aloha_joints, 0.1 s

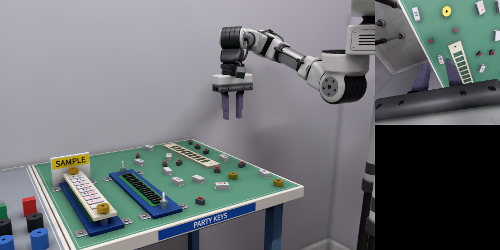R joints 40 109 -74 129 -64 91 -43, 535 171 980, -2 -1 -100, 71 71 -2, 32. Torso joints 581. Base. Camera 239 1177 1186, 39 -89 -22, -92 -40 -1
[0.690, 1.900, -1.284, 2.251, -1.117, 1.581, -0.745, 0.29, 0.581, 0.000, 0.000, 0.000]

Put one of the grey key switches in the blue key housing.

[0.559, 1.908, -1.420, 2.198, -1.196, 1.486, -0.533, 0.29, 0.581, 0.000, 0.000, 0.000]
